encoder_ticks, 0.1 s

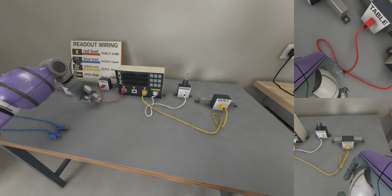R joints 141 77 -72 106 -70 95 -116, 439 -281 253, -25 56 -79, 88 -21 -43, 15, tips 17 26 107, 17 68 108, 6 44 75, -10 40 66. L joints 91 58 -38 76 82 -88 92, 600 348 55, 13 -80 -58, -28 -59 75, 3, tips 16 -45 122, 21 -87 126, 5 -40 64, -10 -38 58. Torso joints 304. Base. Camera 205 16 382, 80 15 -58, 19 -98 0
3655,2928,1233,3259,1250,3129,730,15,17,26,107,17,68,108,6,44,75,-10,40,66,3085,2708,1613,2909,2976,1042,3096,3,16,-45,122,21,-87,126,5,-40,64,-10,-38,58,304,0,0,2048

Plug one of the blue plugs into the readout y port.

3655,2928,1233,3260,1250,3130,731,15,17,25,107,17,69,108,6,44,75,-10,40,66,2965,2686,1769,2945,2991,1046,2954,3,16,-46,122,21,-87,126,5,-40,64,-10,-38,58,304,0,0,2048
